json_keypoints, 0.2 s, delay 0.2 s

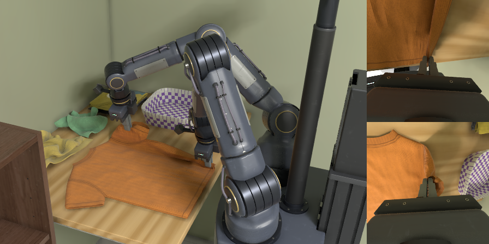R 566 -120 94, -1 -30 -95, 0 -95 30, 2. L 265 -105 35, 0 -34 -94, 0 -94 34, 5. Base. Camera -86 1117 866, 30 -83 -48, -93 -36 3
{"right": {"points": [566.9, -84.4, 208.7, 566.1, -109.8, 90.9, 566.2, -130.7, 97.4]}, "left": {"points": [264.5, -64.4, 148.2, 264.5, -116.8, 39.5, 264.6, -93.3, 31.1]}, "base": [0.0, 0.0, 0.000]}

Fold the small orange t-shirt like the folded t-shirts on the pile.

{"right": {"points": [566.1, -5.0, 199.7, 565.7, -46.1, 86.5, 565.7, -65.1, 95.3]}, "left": {"points": [264.8, -29.0, 140.8, 265.0, -98.1, 41.7, 265.1, -74.3, 28.8]}, "base": [0.0, 0.1, 0.000]}
